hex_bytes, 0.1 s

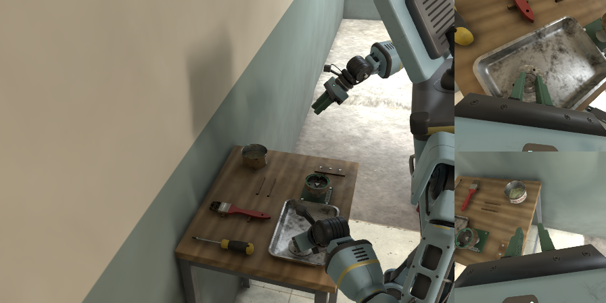R 279 871 1490, -71 71 -6, -9 0 100, 30. L 157 1028 970, -29 77 57, 89 0 45, 21. Base. Camera 1053, -4 57 82, 100 7 0

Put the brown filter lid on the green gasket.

800800800800800800BA38318017C5800800800FFF800800800
